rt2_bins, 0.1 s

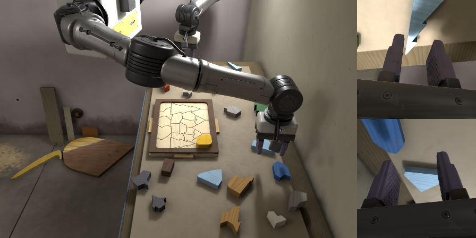R 672 -347 79, 0 1 -100, -98 -21 0, 49. L 296 118 80, 0 0 -100, -100 1 0, 32. Base. Camera 622 -1013 653, -24 75 -61, 95 30 0

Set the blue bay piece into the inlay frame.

0 135 127 127 128 129 127 121 128 128 128 128 128 128 169 128 128 128
